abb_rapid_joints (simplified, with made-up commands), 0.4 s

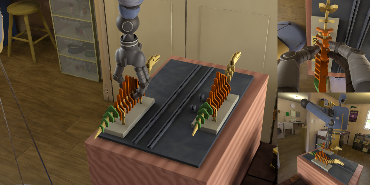R joints 102 45 -127 124 -62 -8 -152, 584 -254 103, 0 0 -100, 73 -68 0, 20, tips 0 -23 176, 15 17 177, -15 23 178. Torso joints 839. Base. Camera 284 -1552 927, 20 82 -53, 96 -27 -5
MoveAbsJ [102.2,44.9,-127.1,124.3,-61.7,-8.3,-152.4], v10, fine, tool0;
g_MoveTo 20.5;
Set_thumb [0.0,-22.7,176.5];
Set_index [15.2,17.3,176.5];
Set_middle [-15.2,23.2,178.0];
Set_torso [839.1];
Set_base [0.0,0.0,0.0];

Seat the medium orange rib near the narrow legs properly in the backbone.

MoveAbsJ [101.5,45.2,-127.4,124.1,-61.3,-8.7,-153.0], v10, fine, tool0;
g_MoveTo 6.0;
Set_thumb [0.0,-19.7,176.5];
Set_index [15.2,21.1,177.9];
Set_middle [-15.2,16.3,177.1];
Set_base [0.0,0.1,0.0];
